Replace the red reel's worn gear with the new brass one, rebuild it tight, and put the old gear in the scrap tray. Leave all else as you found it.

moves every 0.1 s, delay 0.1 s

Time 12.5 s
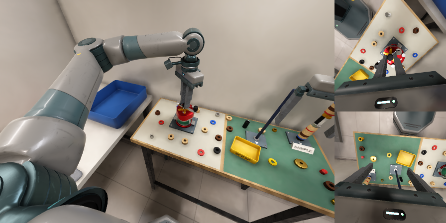C543 R614585319500600500410500544128e653537246 L520597364500600500446500584023e436539362

L500499499500426500500
L500499500500426500500
L500499500500426500500e501494499
L499499500500427500500
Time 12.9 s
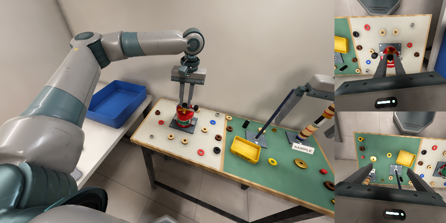C543 R614585319500600500410500544128e653537246 L520597364500600500401500515023e435535362

L499499500501427500500e501490498
L499499500501428500500
L499499500501430500500
L499499499500431500500
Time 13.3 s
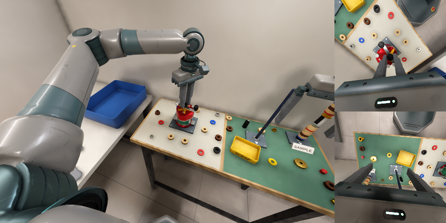C543 R614585319500600500410500544128e653537246 L520597364500600500423500436023e435532361

L499499499500430500500
L499499499500428500500
L498499499500427500500
L498499499500427500500e501491498
